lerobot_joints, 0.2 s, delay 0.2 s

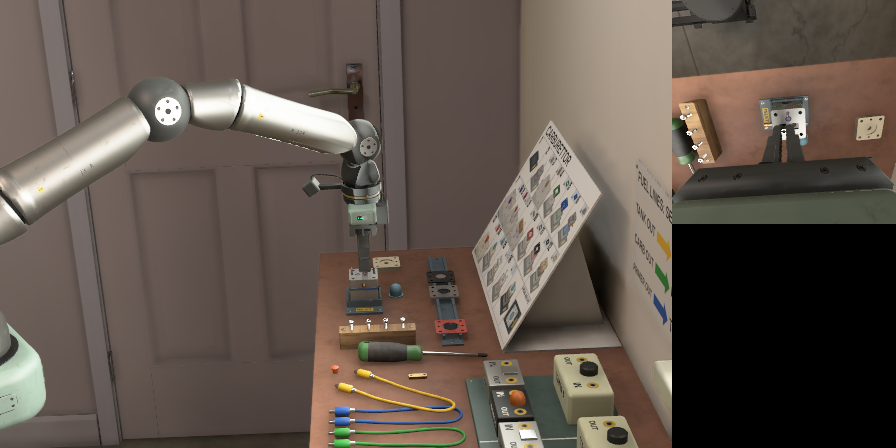R joints 1 62 -9 53 9 66 26, 733 -57 80, 0 0 -100, 57 82 0, 6. Torso joints 579. Base. Camera -308 -1557 845, 51 78 -35, 82 -56 -5
{"j1.pos": 0.6, "j2.pos": 61.8, "j3.pos": -9.5, "j4.pos": 53.0, "j5.pos": 9.2, "j6.pos": 65.8, "j7.pos": 26.1, "grip.pos": 6, "t1.pos": 579.3, "forward.pos": 0.0, "left.pos": 0.0, "turn_left.pos": 0.0}

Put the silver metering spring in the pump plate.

{"j1.pos": 0.6, "j2.pos": 62.7, "j3.pos": -9.4, "j4.pos": 53.2, "j5.pos": 9.3, "j6.pos": 64.6, "j7.pos": 26.0, "grip.pos": 5, "t1.pos": 579.3, "forward.pos": 0.1, "left.pos": 0.0, "turn_left.pos": 0.0}
